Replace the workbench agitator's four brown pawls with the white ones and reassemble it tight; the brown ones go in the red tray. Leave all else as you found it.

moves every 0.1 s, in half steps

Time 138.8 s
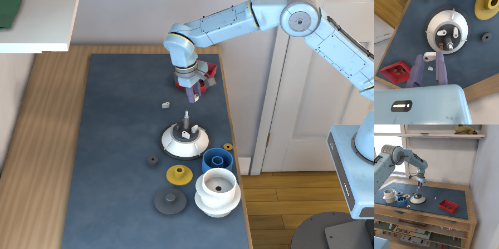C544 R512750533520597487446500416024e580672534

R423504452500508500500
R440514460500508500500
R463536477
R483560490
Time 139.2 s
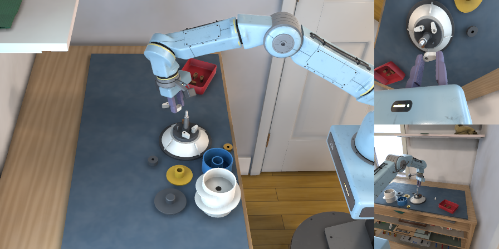C544 R501755527520597487443501418024e570686529

R495576497
R500576500e487530514
R500556500e493522512
R501528502
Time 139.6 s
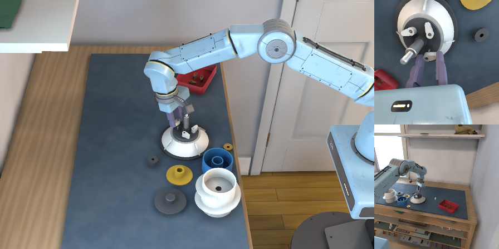C544 R500769526520597486442500418024e567692531

R502510499
R500504500
hold
hold
hold
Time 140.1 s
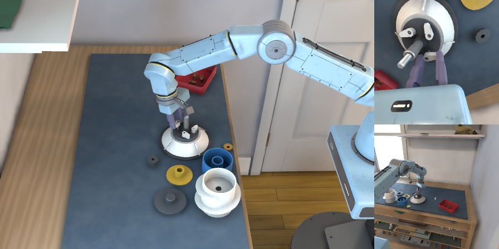C544 R501770526520597487442500418024e567692531

R500508500
R500514500499500502500
R500518500
R500516500
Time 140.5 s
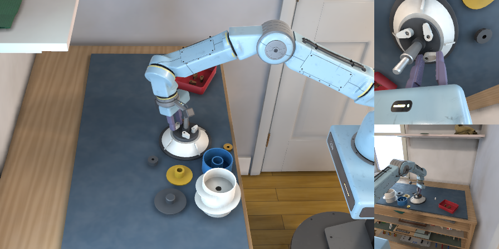C544 R501772526519597486442499418024e567693531

R500516500
R500514500
hold
hold
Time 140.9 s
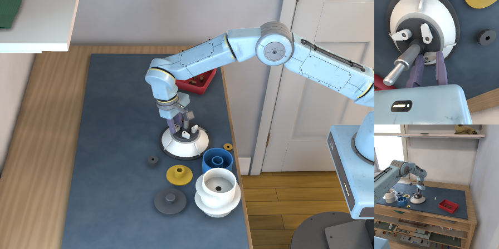C544 R501775526519597486442499418024e566694531

R500502500
hold
R500502500500500500510
R500502500500500500508
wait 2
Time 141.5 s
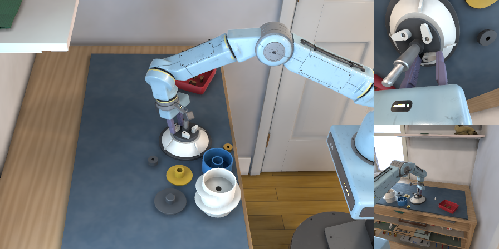C544 R501775526519597486442499418032e566694531

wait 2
R499498498
R499496496
R499488496
R498480501500502500500
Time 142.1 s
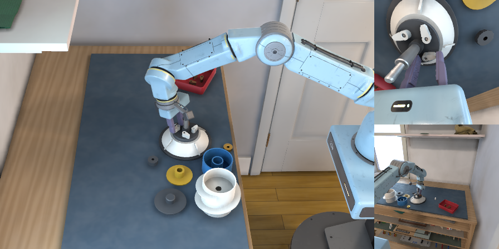C544 R500773526519597486442499418032e566694531

R497472505500512500500
R498468509500524500500
R498478515502544501500
R497492521502564501500
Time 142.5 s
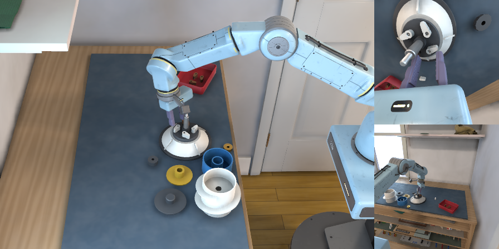C544 R500768528514597483424500435032e568690531

R499500525502576501500
R503500528502580501500
R509498527502582501500
R513500525504582499500
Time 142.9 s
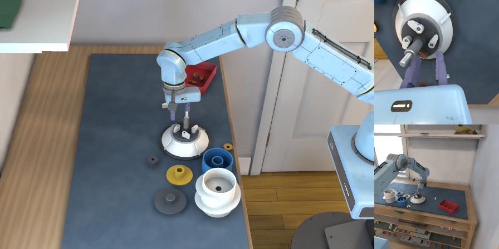C544 R501768534502598480400499490032e572683533

R516500522504582499500
R517500518504580499500
R519500516504572499500
R518502512502562499500
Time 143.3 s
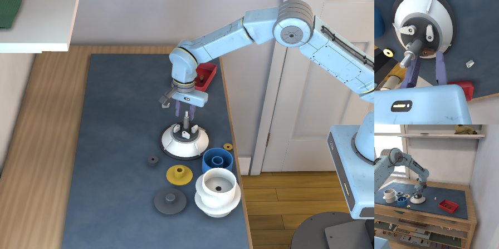C544 R505768538492598484411500545032e576676528

R512504507502542499500
R507504504502520499500
R502504501500508500500
hold
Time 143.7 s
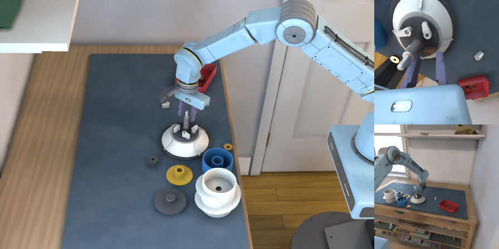C544 R506769539489598486419500558032e577674526

hold
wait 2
R499508498
R499518498
R499524498
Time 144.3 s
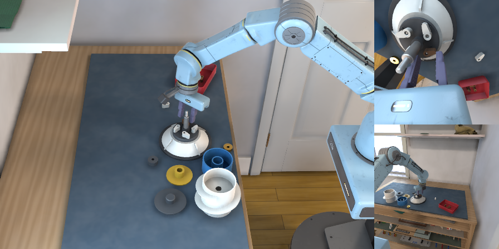C544 R506771538489598486419500558032e576675526

R502522499
R504516499
R503510497
hold
